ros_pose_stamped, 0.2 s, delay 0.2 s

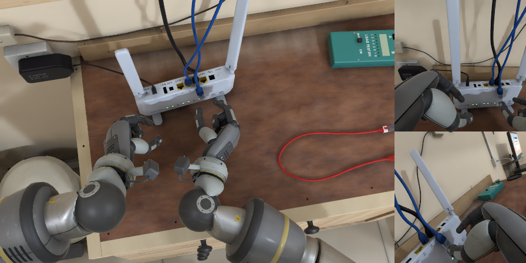R 661 -186 74, 91 23 -35, 28 -95 11, 12, tips 12 22 104, 13 57 105, 5 36 63, -8 34 55, -18 33 50. L 620 -76 117, 24 -61 -75, -94 -34 -2, 11, tips 12 -23 105, 13 -56 106, 5 -37 62, -8 -34 55, -18 -32 50. Camera 366 -114 916, 29 -5 -96, -17 -99 0
right_pose: {position: {x: 0.6612, y: -0.1858, z: 0.0740}, orientation: {x: -0.808, y: -0.146, z: -0.570, w: 0.037}}
right_gripper: {position: 0.0116}
right_thumb: {thumb_x: 0.0125, thumb_y: 0.0224, thumb_z: 0.1042}
right_index: {index_x: 0.0131, index_y: 0.0566, index_z: 0.1049}
right_middle: {middle_x: 0.0052, middle_y: 0.0364, middle_z: 0.0627}
right_ring: {ring_x: -0.0082, ring_y: 0.0342, ring_z: 0.0554}
right_little: {little_x: -0.0179, little_y: 0.0328, little_z: 0.0503}
left_pose: {position: {x: 0.6199, y: -0.0761, z: 0.1170}, orientation: {x: 0.765, y: -0.539, z: 0.295, w: 0.192}}
left_gripper: {position: 0.0111}
left_thumb: {thumb_x: 0.0123, thumb_y: -0.0226, thumb_z: 0.1048}
left_index: {index_x: 0.0128, index_y: -0.0561, index_z: 0.1057}
left_middle: {middle_x: 0.0052, middle_y: -0.0365, middle_z: 0.0622}
left_ring: {ring_x: -0.0080, ring_y: -0.0341, ring_z: 0.0554}
left_little: {little_x: -0.0177, little_y: -0.0324, little_z: 0.0504}

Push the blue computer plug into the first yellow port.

right_pose: {position: {x: 0.6751, y: -0.1783, z: 0.0651}, orientation: {x: -0.776, y: -0.077, z: -0.625, w: -0.022}}
right_gripper: {position: 0.0117}
right_thumb: {thumb_x: 0.0127, thumb_y: 0.0226, thumb_z: 0.1043}
right_index: {index_x: 0.0130, index_y: 0.0566, index_z: 0.1049}
right_middle: {middle_x: 0.0052, middle_y: 0.0360, middle_z: 0.0621}
right_ring: {ring_x: -0.0082, ring_y: 0.0343, ring_z: 0.0552}
right_little: {little_x: -0.0173, little_y: 0.0329, little_z: 0.0496}
left_pose: {position: {x: 0.6242, y: -0.0745, z: 0.1327}, orientation: {x: 0.777, y: -0.591, z: 0.178, w: 0.126}}
left_gripper: {position: 0.0107}
left_thumb: {thumb_x: 0.0124, thumb_y: -0.0225, thumb_z: 0.1048}
left_index: {index_x: 0.0126, index_y: -0.0558, index_z: 0.1053}
left_middle: {middle_x: 0.0055, middle_y: -0.0367, middle_z: 0.0621}
left_little: {little_x: -0.0175, little_y: -0.0324, little_z: 0.0505}
